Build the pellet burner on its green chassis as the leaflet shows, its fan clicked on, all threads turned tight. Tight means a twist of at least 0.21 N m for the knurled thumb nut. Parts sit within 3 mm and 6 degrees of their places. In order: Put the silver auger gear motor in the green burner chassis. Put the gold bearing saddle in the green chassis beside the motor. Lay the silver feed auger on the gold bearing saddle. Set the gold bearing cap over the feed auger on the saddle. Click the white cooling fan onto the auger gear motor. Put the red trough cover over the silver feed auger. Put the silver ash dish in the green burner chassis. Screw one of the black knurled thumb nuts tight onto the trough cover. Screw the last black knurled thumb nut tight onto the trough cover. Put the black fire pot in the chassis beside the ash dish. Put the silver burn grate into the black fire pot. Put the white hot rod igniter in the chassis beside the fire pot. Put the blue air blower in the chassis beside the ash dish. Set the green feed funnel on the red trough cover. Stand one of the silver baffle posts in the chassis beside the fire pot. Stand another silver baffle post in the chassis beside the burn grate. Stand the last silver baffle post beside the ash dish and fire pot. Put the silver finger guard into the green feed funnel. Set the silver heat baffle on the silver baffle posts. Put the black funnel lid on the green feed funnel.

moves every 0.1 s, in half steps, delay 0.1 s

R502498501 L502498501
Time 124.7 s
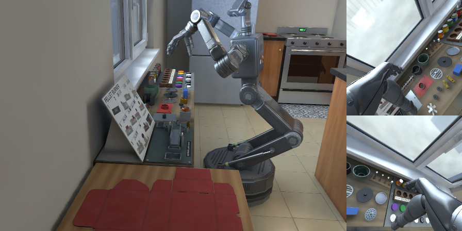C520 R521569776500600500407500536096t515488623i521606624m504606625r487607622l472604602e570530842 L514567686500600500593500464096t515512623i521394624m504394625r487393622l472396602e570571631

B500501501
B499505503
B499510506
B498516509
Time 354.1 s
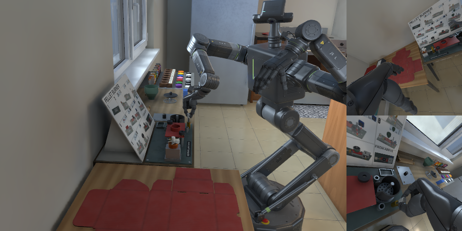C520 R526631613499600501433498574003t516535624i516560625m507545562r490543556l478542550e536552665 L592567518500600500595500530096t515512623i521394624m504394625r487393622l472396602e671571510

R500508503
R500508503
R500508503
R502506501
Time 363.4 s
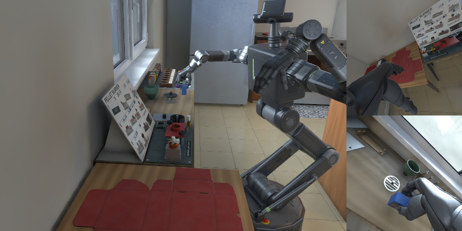C520 R520627731500600500400500499024t515526624i524565626m507566625r490541558l479541552e610582775 L593566518500600500595500530096t515512623i521394624m504394625r487393622l472396602e671571510

R471500383
R469500382500502500500
R471500383
R469498382497502500500
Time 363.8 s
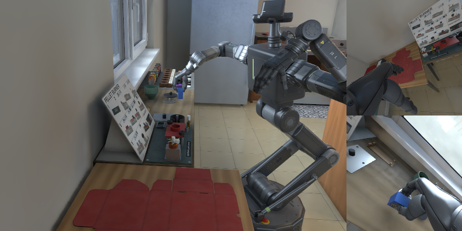C520 R514627708500600501400500500024t515526624i524565626m507566625r490542556l478542551e585571772 L593567518500600500595500530096t515512623i521394624m504394625r487393622l472396602e671571510

R469498382
R469498382499504502500
R469498385e388460397
R469496382500502500500e399462390
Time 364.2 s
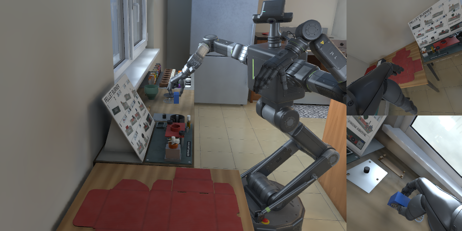C520 R508627685500600500400500501024t515526624i524565626m507566625r490542556l478542551e559561758 L593567518500600500595500530096t515512623i521394624m504394625r487393622l472396602e671571510

R471496383500502500500
R471500386
R471498386499502502500
R471498386e447494384
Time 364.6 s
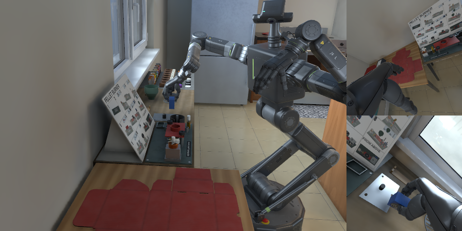C520 R501627659500600500400500503024t515526624i524565626m507566625r490542556l478542551e538556730 L593567518500600500595500530096t515512623i521394624m504394625r487393622l472396602e671571510

R472496384497502500500e456496381
R471496386e466498382
R471496386499502502500e475502384
R471500392
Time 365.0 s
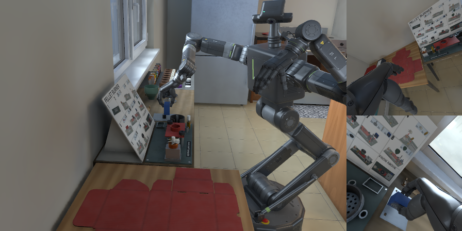C520 R495627635500600500400500504024t515526624i524565626m507566625r490542556l478542551e531555707 L592567518500600500595500530096t515512623i521394624m504394625r487393622l472396602e671571510

R475504400
R481514426
R489524454
R496520483
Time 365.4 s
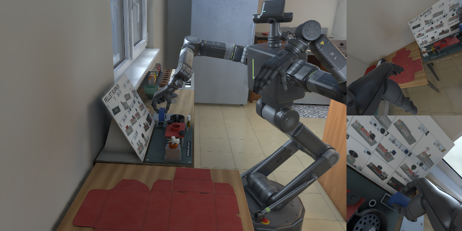C520 R491629618500600500400500505024t515526624i524565626m507566625r490542556l478542551e529558693 L592567518500600500595500530096t515512623i521394624m504394625r487393622l472396602e671571510

R500506497
hold
hold
R500498503500502500500
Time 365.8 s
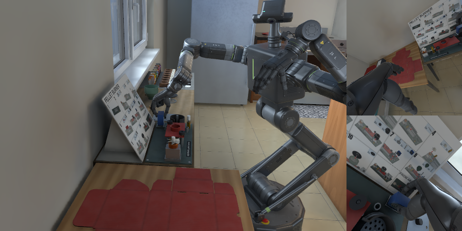C520 R490631616499600500400499505024t515526624i524565626m507566625r490542556l478542551e529560690 L592567518500600500595500530096t515512623i521394624m504394625r487393622l472396602e671571510

hold
hold
hold
R500502503498502499500
R500504503497504500500
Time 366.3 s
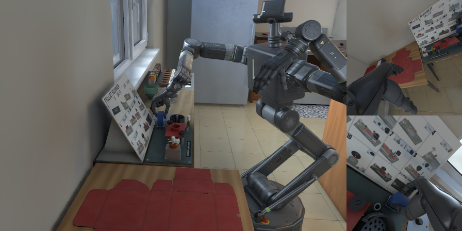C520 R490632616500600500400500506024t515526624i524565626m507566625r490542556l478542551e529560690 L592567518500600500595500530096t515512623i521394624m504394625r487393622l472396602e671571510

R500508503
R500508503
R500508503
R500506503500500500500
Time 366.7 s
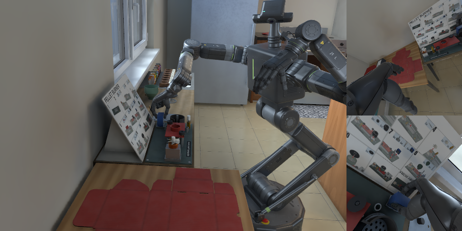C520 R490634616500600499400500507024t515526624i524565626m507566625r490542556l478542551e529562690 L592567518500600500595500530096t515512623i521394624m504394625r487393622l472396602e671571510

R502506501e501496493
R502508501e501498493
R502508501
R500508503
